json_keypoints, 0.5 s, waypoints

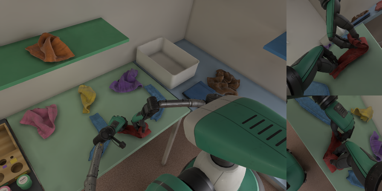R 467 -55 37, -30 -13 -94, 86 38 -33, 3, tips 15 37 125, 21 55 126, 4 54 125, -13 51 122, -28 54 110. L 556 -5 19, 18 -47 -86, -33 80 -50, 0, tips 15 -41 123, 21 -54 125, 4 -53 125, -13 -48 122, -28 -51 109. Base. Camera 12 437 1015, 48 -50 -72, -65 -76 9
{"right": {"points": [503.8, -39.3, 150.4, 457.3, -59.1, 40.9, 477.1, -50.4, 33.3], "thumb": [15.0, 36.8, 125.0], "index": [21.3, 55.1, 126.4], "middle": [3.8, 54.3, 125.5], "ring": [-12.9, 50.8, 121.7], "little": [-28.1, 53.6, 109.8]}, "left": {"points": [534.1, 51.6, 122.5, 552.5, 3.1, 13.8, 559.1, -12.9, 23.9], "thumb": [15.4, -41.5, 123.5], "index": [21.1, -54.4, 125.0], "middle": [4.0, -53.0, 125.3], "ring": [-12.6, -48.5, 121.9], "little": [-27.9, -50.6, 109.1]}, "base": [0.0, 0.0, 0.000]}

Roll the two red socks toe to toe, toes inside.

{"right": {"points": [476.6, -51.6, 153.4, 458.3, -58.6, 33.8, 489.6, -45.0, 33.1], "thumb": [15.1, 30.3, 123.4], "index": [21.3, 62.0, 125.3], "middle": [3.8, 62.0, 124.9], "ring": [-12.3, 62.1, 121.7], "little": [-27.8, 64.0, 109.4]}, "left": {"points": [534.4, 51.5, 121.4, 552.7, 3.0, 12.7, 559.3, -13.0, 22.8], "thumb": [15.3, -38.1, 123.9], "index": [21.0, -53.9, 124.9], "middle": [4.0, -52.9, 125.3], "ring": [-12.6, -48.4, 121.9], "little": [-27.8, -50.6, 109.1]}, "base": [0.1, -0.1, 0.000]}
